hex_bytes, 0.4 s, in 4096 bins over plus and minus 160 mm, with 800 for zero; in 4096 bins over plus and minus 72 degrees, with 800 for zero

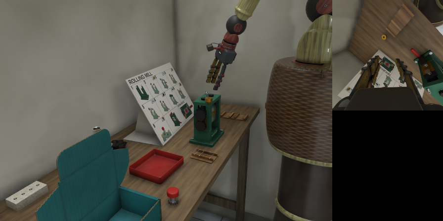R 211 301 1226, -27 92 27, 20 32 -93, 52. Camera 490, -2 33 94, 100 5 0

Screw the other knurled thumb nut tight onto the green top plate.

9E565DAD27558CC9D99B8
